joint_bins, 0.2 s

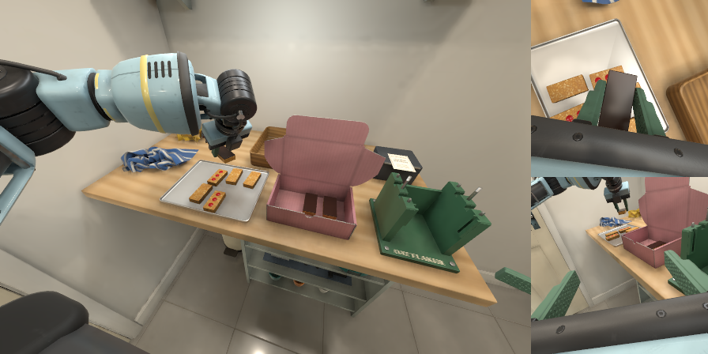R joints 9 46 34 140 123 -55 131, 362 -242 143, 41 91 -7, 91 -41 1, 110. L joints 144 35 -106 93 -106 97 110, 622 278 135, 33 46 -82, 82 -57 1, 36. Torso joints 311. Base. Head 17 39. Camera 225 25 402, 74 22 -63, 29 -96 0

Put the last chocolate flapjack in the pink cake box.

128 128 128 128 128 128 128 255 132 122 131 143 130 121 122 78 128 128 128 128 128 128
